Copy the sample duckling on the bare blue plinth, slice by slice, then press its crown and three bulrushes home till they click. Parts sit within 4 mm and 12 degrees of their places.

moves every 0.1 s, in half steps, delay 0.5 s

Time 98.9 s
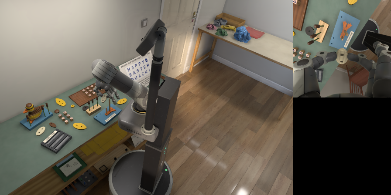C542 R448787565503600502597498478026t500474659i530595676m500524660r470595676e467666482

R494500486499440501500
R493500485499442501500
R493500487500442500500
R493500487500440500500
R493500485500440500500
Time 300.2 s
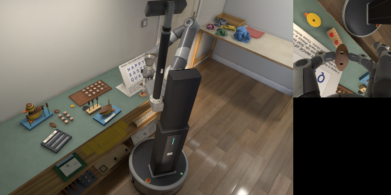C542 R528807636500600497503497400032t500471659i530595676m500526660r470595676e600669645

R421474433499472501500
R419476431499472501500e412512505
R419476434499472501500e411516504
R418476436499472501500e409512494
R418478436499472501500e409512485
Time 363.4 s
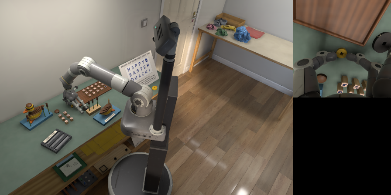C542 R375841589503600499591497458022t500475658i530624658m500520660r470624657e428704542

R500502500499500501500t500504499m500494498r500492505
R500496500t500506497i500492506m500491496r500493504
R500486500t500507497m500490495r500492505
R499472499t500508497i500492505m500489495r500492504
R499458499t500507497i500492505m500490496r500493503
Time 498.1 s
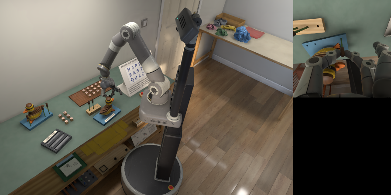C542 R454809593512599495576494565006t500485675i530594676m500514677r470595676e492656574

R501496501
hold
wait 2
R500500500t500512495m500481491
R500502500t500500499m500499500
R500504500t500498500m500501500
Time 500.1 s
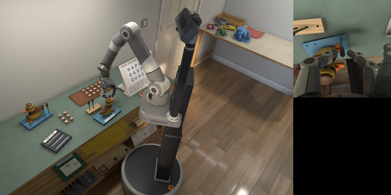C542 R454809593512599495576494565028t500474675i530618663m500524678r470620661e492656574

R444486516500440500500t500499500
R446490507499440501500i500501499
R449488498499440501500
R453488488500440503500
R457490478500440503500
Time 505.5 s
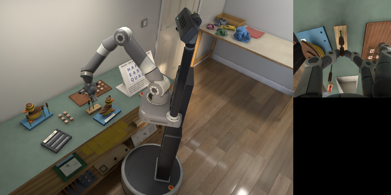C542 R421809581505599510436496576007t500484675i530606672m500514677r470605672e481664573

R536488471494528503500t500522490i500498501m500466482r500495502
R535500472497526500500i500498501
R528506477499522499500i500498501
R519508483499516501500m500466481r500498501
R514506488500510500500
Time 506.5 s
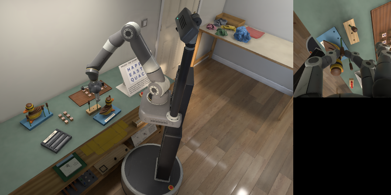C542 R433798571504600505463497593006t500484675i530600675m500514677r470596676e493652567

R515512487504498498500
R510514490
R501516496
R500518500
R500516500
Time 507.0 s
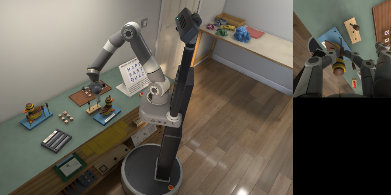C542 R434798570504600505466497594006t500484675i530599675m500514677r470595676e493652567

R500510500
R500508500
R500508500
R500508500
R500508500
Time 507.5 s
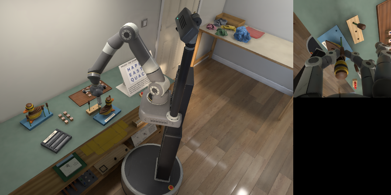C542 R436803568505600507465495594006t500484675i530599675m500514677r470595676e491653565

R500508500
hold
R500502500
hold
hold
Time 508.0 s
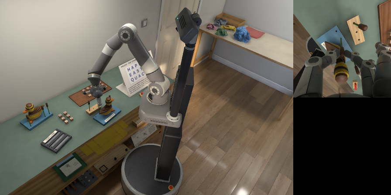C542 R436805568505600507465495594006t500484675i530599675m500514677r470595676e489654565

R500506500
R499514499
R499516499
R500516500
R503514500
R503514500
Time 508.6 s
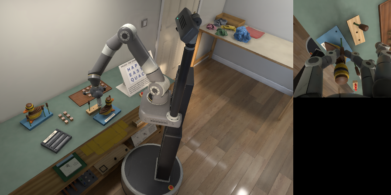C542 R436806568504600507465495594006t500484675i530599675m500514677r470595676e488655566

hold
R500510500
hold
hold
R500502500
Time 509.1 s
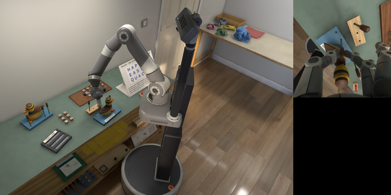C542 R436808568504600507465495594006t500484675i530599675m500513677r470595676e486656566

R500498500
R500498500
R500496500t500517492i500498501m500473487r500498500
Rt500512495i500496501m500481492r500496501
Rt500510496i500497501m500483493r500498501
Rt500513495i500498501m500479491r500501500
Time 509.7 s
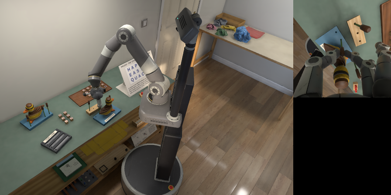C542 R436809568504600507465495594006t500484675i530599675m500513677r470595676e486657566

Rt500515493i500498501m500476488
Rt500513494i500498500m500480491
R501500499t500504498i500499500m500493497r500499500
R501502499t500499500i500502499m500501500
R500504500t500498500m500502500
Rt500497500m500503500
Rt500496500m500504500
Rt500491500i500514492m500508500r500516492
Rt500493500i500519489r500521489
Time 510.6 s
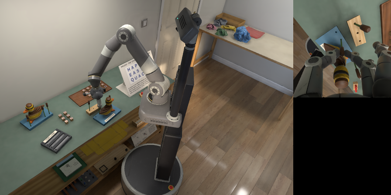C542 R436809568504600507465495594008t500483675i530594676m500514677r470592677e486656566

Ri500520488
Ri500516489r500518488
Ri500510492
R501496499i500506494r500511491
R503480500501498499500t500503499i500502498m500496499r500503497
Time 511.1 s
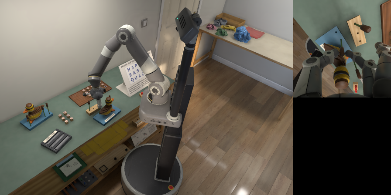C542 R436809568504600507465495594021t500477675i530602672m500521677r470599674e486657566

R504462501501494499500t500499500i500504496m500501500r500503497
R500454503500484497500t500503499i500504497m500496499r500500501e531480505
R490454507501476496500t500506498i500499500m500491497r500494505e527486509
R471462513501472496500t500508498i500495504m500487496e512496508
R452472515500472497500t500498501i500503497m500503501r500502498e495506511
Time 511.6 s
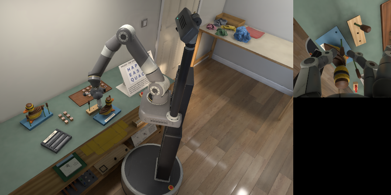C542 R436808568505600507465495594027t500473675i530620661m500524678r470622659e486657566

R440482517500476497500t500496502i500506495m500508503
R435488519501480499500r500512490
R442496517500486500500r500505496
R454500514500492500500r500503497
R468502511
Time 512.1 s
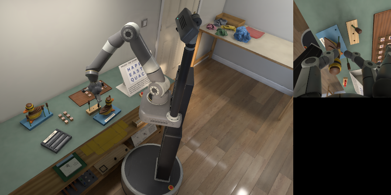C542 R432797570505599509447495585011t500479674i530618662m500514674r470614666e492652566

R479500505
R490500502r500503497
Rr500504496
hold
hold
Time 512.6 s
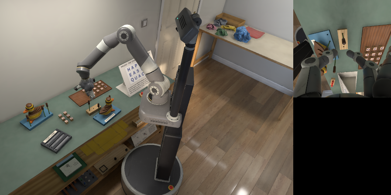C542 R417795574505599510436496577025t500475676i530625657m500523678r470623659e486658569

R500508500r500503497
R499520499500498503500
R499536499
R501546499500500500500
R500546500
R500536500r500503497
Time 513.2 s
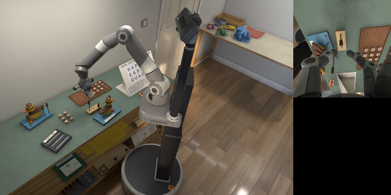C542 R415795575505599510436496577025t500475676i530625657m500523678r470622660e485659570

R501524501
R500516500e495510509
R500510500r500503497
hold
Rr500503497
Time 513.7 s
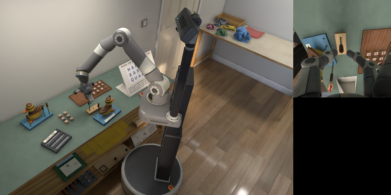C542 R415806575505599510436495576025t500475676i530625657m500523678r470621660e480664570

Rr500503497
Rt500504500m500497500r500506495
Rt500505500m500496500
Rm500496500
Rt500505500m500496500
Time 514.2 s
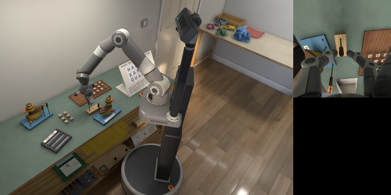C542 R415809575504599510436495576025t500475676i530625657m500523678r470619662e478666572

Rt500505500m500496500
Rt500505500m500496500
Rt500505500m500496500
Rt500505500m500496500
Rt500505500m500496500
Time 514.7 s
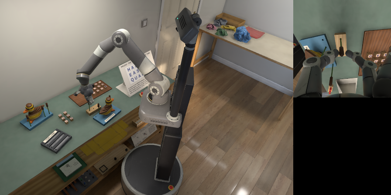C542 R415809575504599510436495576017t500479676i530625657m500519678r470624658e478666572

Rt500505500m500496500
Rt500505500m500495500
Rt500503499i500499501m500495498
Rt500508496i500495504m500487494r500496503
Rt500509495i500493506m500485492r500491507
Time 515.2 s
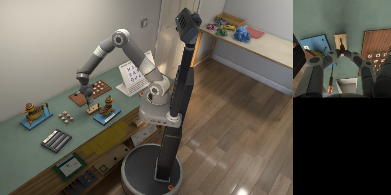C542 R415809575504599510436495576005t500486676i530625657m500514678r470624657e478666572

Rt500510495i500493506m500484493
Ri500492506r500492506
Ri500492506r500492506
Ri500492506r500492505
Ri500492505r500492505
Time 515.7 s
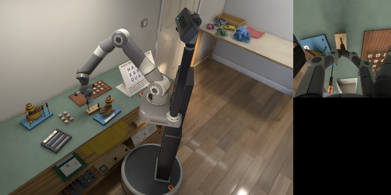C542 R415809575504599510436495576000t500490675i530622659m500509677r470622659e478666572

Rt500509496i500493504m500486493r500493504
Rt500503498i500500499m500492496r500501500
Rt500492500i500512491m500505499r500512492
Rt500485501i500516489m500514501r500517488
Rt500485501i500513490m500514502r500514489
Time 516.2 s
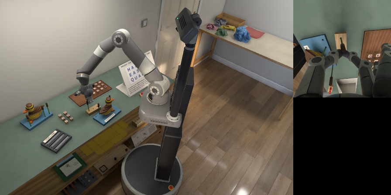C542 R415809575504599510436495576000t500491675i530611668m500509677r470609669e478666572

Ri500508493m500511502r500509492
Ri500503497
Rt500498500i500505496
hold
hold
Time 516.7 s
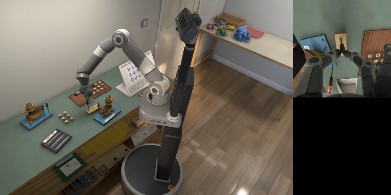C542 R415809575504599510436495576011t500482675i530619662m500516677r470618662e478666572

R496500496
R490500493
R488500492
R488500492499500499500
hold
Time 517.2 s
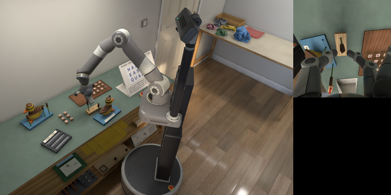C542 R415809575504599510436495576026t500474676i530624658m500523678r470625657e478666572

hold
hold
Rt500504500m500496500
Rt500505500m500495500
Rt500505500m500495500
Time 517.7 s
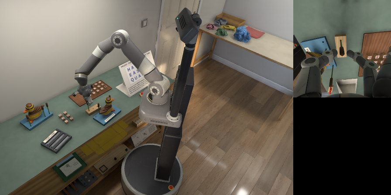C542 R413809573505599509436496576026t500474676i530625657m500523678r470625656e477668571

Rt500505500m500495500
Rt500505500m500495500
Rt500505500m500495500
Rt500505500m500494500
Rt500504498i500499501m500492497r500499501
Rt500513494i500496504m500478489r500496504
Rt500521489i500493506m500467481r500493506
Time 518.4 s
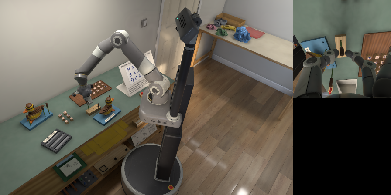C542 R413809573505599509436496576016t500479676i530625657m500518678r470625656e477668571

Rt500523488i500492507m500465480r500492506
Rt500523489i500492506r500492506
Ri500492506r500492506
Ri500492506m500465480r500492505
Ri500492505r500492505
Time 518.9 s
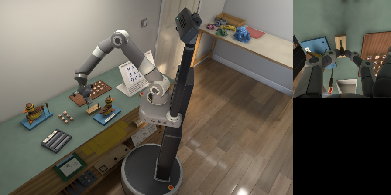C542 R413809573505599509436496576008t500483676i530624658m500514678r470624657e477668571

R499498499i500493504r500492505
R499488499i500497502r500492505
R497476497i500495503r500492504
R497462494501500501500i500495503r500492504
R497452489i500497501r500493504
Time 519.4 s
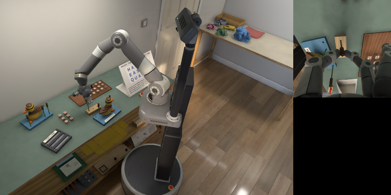C542 R413809573505599509436496576006t500484675i530612667m500514677r470611667e477668571

R512452470500500503500i500498501
R534460455499500504500i500498501
R555478453500500503500i500496502
R567496459501500501500
R563508469
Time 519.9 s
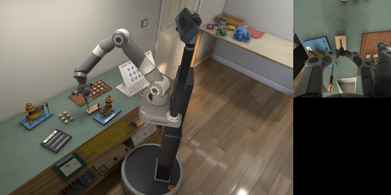C542 R412804572504599510436495576006t500484675i530603673m500514677r470599674e479665570

R550510479
R536510485i500498501e511492500
R524506489
R511504497
hold
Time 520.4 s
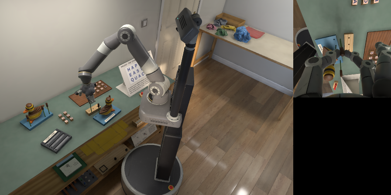C542 R423796562501599510436493576006t500484675i530599675m500514677r470595676e488654563

R500500500
hold
R499500501
R494506506499500504500
R493512510496498507500
